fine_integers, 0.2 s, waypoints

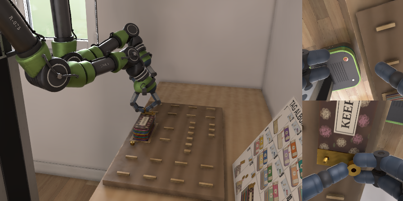R 380 270 80, -2 -1 -100, -96 -28 2, 4, tips 0 -13 129, 12 9 130, -12 8 130. L 319 483 131, 0 0 -100, 93 -36 0, 53, tips 0 36 133, 12 -35 134, -12 -35 134. Base. Camera 638 -836 583, -19 91 -37, 98 21 1
38026,26964,7988,25023,-18726,-169,418,0,-1270,12866,1151,946,12960,-1151,770,13019,31873,48286,13121,25906,17739,-9,5349,0,3571,13315,1152,-3487,13407,-1152,-3489,13389,0,0,0

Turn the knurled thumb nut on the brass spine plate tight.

38126,26754,8118,10906,-29439,-42,0,0,-511,12393,1151,220,12615,-1152,73,12666,31924,48294,13164,25992,17623,-12,5279,0,3566,13322,1152,-3496,13399,-1151,-3497,13380,-4,9,-6
